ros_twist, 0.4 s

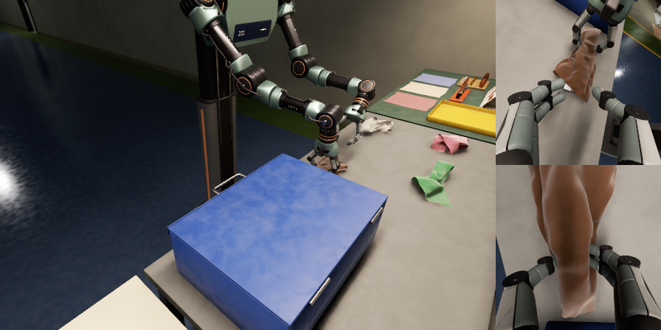R 576 -113 849, -1 12 -99, 100 7 0, 38, tips 0 -35 145, 12 20 147, -12 20 147. L 561 67 917, 3 -75 -66, -90 -31 31, 40, tips 0 29 145, 12 -28 147, -12 -28 146. Base. Camera 959 -992 1458, -55 64 -54, 76 65 0

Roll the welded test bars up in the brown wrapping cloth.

right_twist: {linear: {x: 0.000, y: 0.000, z: 0.000}, angular: {x: 0.00, y: 0.00, z: 0.00}}
right_gripper: {position: 0.023}
right_thumb: {thumb_x: 0.000, thumb_y: 0.000, thumb_z: 0.000}
right_index: {index_x: 0.000, index_y: 0.000, index_z: 0.000}
right_middle: {middle_x: 0.000, middle_y: 0.000, middle_z: 0.000}
left_twist: {linear: {x: 0.001, y: 0.007, z: -0.011}, angular: {x: 0.01, y: 0.43, z: 0.42}}
left_gripper: {position: 0.040}
left_thumb: {thumb_x: 0.000, thumb_y: 0.000, thumb_z: 0.000}
left_index: {index_x: 0.000, index_y: 0.000, index_z: 0.000}
left_middle: {middle_x: 0.000, middle_y: 0.000, middle_z: 0.000}
cmd_vel: {linear: {x: 0.000, y: 0.000}, angular: {z: 0.000}}
